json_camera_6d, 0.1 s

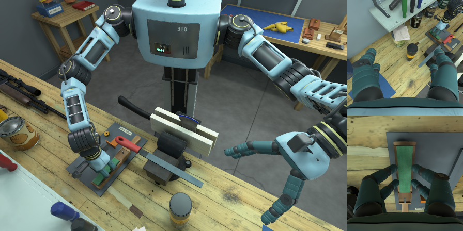R -274 215 729, 1 64 77, -85 -40 34, 27, tips 19 -23 130, 19 21 130, -19 21 130, -19 -21 130. L 153 131 365, -71 60 38, -30 -74 60, 112, tips 19 66 131, 19 -66 131, -19 -66 131, -19 66 131. Base. Camera 753, 0 -64 -77
{"right": {"position": [-0.274, 0.215, 0.729], "rotation": [-0.525, 0.655, -0.544, -0.851, -0.399, 0.341], "gripper": 0.027, "thumb": [0.019, -0.023, 0.130], "index": [0.019, 0.021, 0.130], "middle": [-0.019, 0.021, 0.130], "ring": [-0.019, -0.021, 0.130]}, "left": {"position": [0.153, 0.131, 0.365], "rotation": [-0.639, -0.312, -0.703, -0.305, -0.737, 0.603], "gripper": 0.112, "thumb": [0.019, 0.066, 0.131], "index": [0.019, -0.066, 0.131], "middle": [-0.019, -0.066, 0.131], "ring": [-0.019, 0.066, 0.131]}, "base": [0.000, 0.000, 0.000]}

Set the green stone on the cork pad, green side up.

{"right": {"position": [-0.272, 0.210, 0.728], "rotation": [-0.525, 0.658, -0.540, -0.851, -0.397, 0.343], "gripper": 0.006, "thumb": [0.019, -0.011, 0.126], "index": [0.019, 0.003, 0.124], "middle": [-0.019, 0.004, 0.124], "ring": [-0.019, -0.003, 0.124]}, "left": {"position": [0.153, 0.131, 0.365], "rotation": [-0.639, -0.312, -0.703, -0.306, -0.736, 0.604], "gripper": 0.112, "thumb": [0.019, 0.066, 0.131], "index": [0.019, -0.066, 0.131], "middle": [-0.019, -0.066, 0.131], "ring": [-0.019, 0.066, 0.131]}, "base": [0.000, 0.000, 0.000]}
